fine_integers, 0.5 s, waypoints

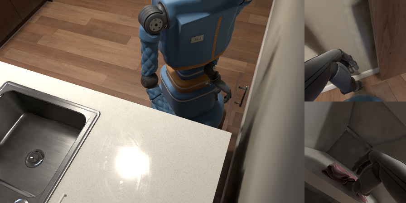R 564 -415 556, 54 -55 -64, 45 -45 77, 32, tips 17 23 123, 26 72 125, 6 71 125, -15 71 121. L 277 82 490, 16 -18 -97, -60 -79 5, 33, tips 17 -22 124, 26 -71 125, 6 -71 125, -15 -72 121. Camera 990 -549 1817, -55 15 -82, 38 92 -8
56351,-41526,55641,21224,8698,4120,3249,1691,2261,12329,2578,7180,12496,560,7140,12464,-1473,7108,12147,27705,8199,49004,28464,-9501,3244,3250,1659,-2223,12378,2573,-7124,12478,560,-7121,12477,-1478,-7151,12084

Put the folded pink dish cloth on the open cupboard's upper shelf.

54711,-39892,56014,22195,9083,3752,3654,1638,1920,12385,2584,7235,12438,560,7148,12460,-1489,7073,12143,27703,8188,49005,28461,-9500,3249,3255,1658,-2233,12378,2583,-7179,12468,560,-7089,12483,-1461,-7080,12093
